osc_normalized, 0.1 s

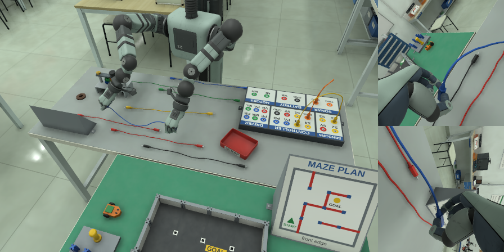R 619 -176 83, -4 -53 -85, 100 -1 -4, 1, tips 15 29 90, 16 49 92, 5 37 53, -9 35 48. L 605 220 102, -4 -9 -100, -100 1 4, 2, tips 14 -28 90, 15 -48 91, 6 -38 53, -9 -36 47. Base. Camera 1185 716 925, -56 -39 -73, -52 85 -5

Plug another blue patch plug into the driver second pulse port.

[-0.010, 0.052, 0.082, 0.097, 0.019, -0.048, 1.00, 0.000, 0.000, 0.000, 0.000, 0.000, 0.000, 0.000, 0.000, 0.000, 0.000, 0.000, 0.000, 0.010, 0.025, 0.061, -0.033, 0.024, 0.026, 1.00, 0.000, 0.000, 0.000, 0.000, 0.000, 0.000, 0.000, 0.000, 0.000, 0.000, 0.000, 0.000, 0.000, 0.000, 0.000]
